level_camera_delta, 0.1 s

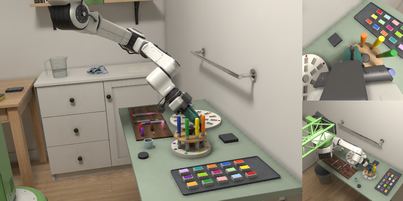R 158 465 1111, 66 70 -27, -37 -1 -93, 11. Base. Camera 1334, -2 32 95, 100 5 0

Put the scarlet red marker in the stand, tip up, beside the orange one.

R500500500500500500515
